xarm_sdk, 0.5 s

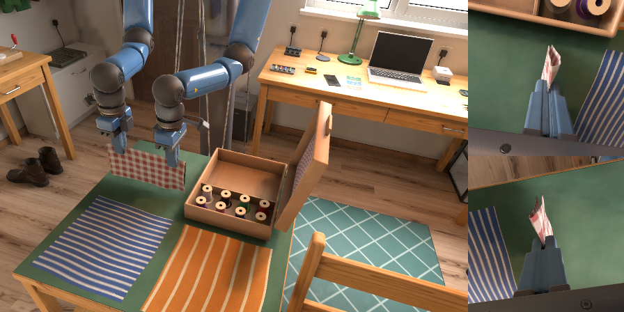R 515 -103 904, 0 0 -100, -100 0 0, 2. L 514 65 903, 0 0 -100, 100 0 0, 2. Base. Camera 1122 377 1465, -77 -17 -62, -28 96 8
right.set_servo_cartesian([514.6, -102.6, 904.4, 179.9, 0.0, -89.8])
right.set_gripper_position(19)
left.set_servo_cartesian([513.8, 65.0, 903.5, -179.8, -0.2, 90.0])
left.set_gripper_position(19)
base.move(0.0, 0.0, 0.0)

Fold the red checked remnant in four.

right.set_servo_cartesian([514.9, -102.8, 905.3, 179.9, 0.0, -89.8])
right.set_gripper_position(28)
left.set_servo_cartesian([515.2, 65.2, 905.0, -179.8, -0.2, 90.0])
left.set_gripper_position(28)
base.move(-0.1, -0.1, 0.0)
